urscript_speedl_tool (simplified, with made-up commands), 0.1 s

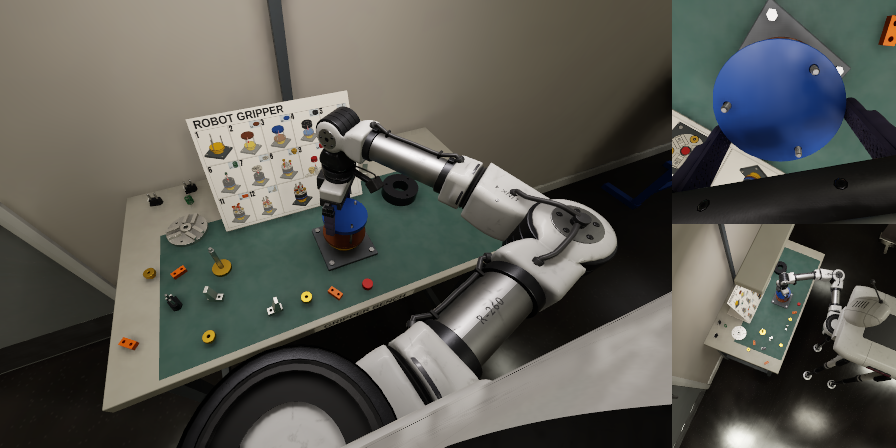R 6 501 443, 0 100 0, -32 1 -95, 108. Base. Head -21 51. Camera 1471, 0 78 63, 100 0 0

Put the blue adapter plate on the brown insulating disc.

speedl(in_tool([0.004, 0.003, 0.098, 0.00, 0.00, 0.00]), a=5)
rq_move(27)
set_base([0.000, 0.000, 0.00])
set_head([0.00, 0.00])
